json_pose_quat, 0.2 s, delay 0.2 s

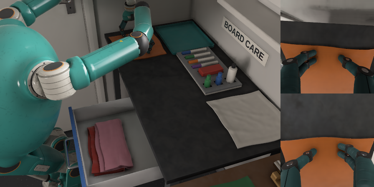R 610 12 820, -1 1 -100, -95 32 1, 54, tips 0 -36 145, 12 35 147, -12 35 147. L 671 193 819, -1 0 -100, 95 -33 -1, 56, tips 0 37 146, 12 -36 146, -12 -36 146. Base. Camera -94 -935 1622, 43 59 -68, 80 -60 -1
{"right": {"position": [0.610, 0.012, 0.820], "rotation": [0.001, 0.584, -0.812, -0.005], "gripper": 0.054, "thumb": [0.000, -0.036, 0.145], "index": [0.012, 0.035, 0.147], "middle": [-0.012, 0.035, 0.147]}, "left": {"position": [0.671, 0.193, 0.819], "rotation": [0.002, -0.814, -0.581, 0.005], "gripper": 0.056, "thumb": [0.000, 0.037, 0.146], "index": [0.012, -0.036, 0.146], "middle": [-0.012, -0.036, 0.146]}, "base": [0.000, 0.000, 0.000]}

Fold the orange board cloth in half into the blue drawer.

{"right": {"position": [0.610, 0.012, 0.817], "rotation": [0.007, 0.584, -0.812, -0.010], "gripper": 0.044, "thumb": [0.000, -0.028, 0.144], "index": [0.012, 0.029, 0.146], "middle": [-0.012, 0.029, 0.146]}, "left": {"position": [0.671, 0.193, 0.817], "rotation": [0.004, -0.814, -0.580, 0.010], "gripper": 0.041, "thumb": [0.000, 0.025, 0.143], "index": [0.012, -0.027, 0.145], "middle": [-0.012, -0.027, 0.145]}}
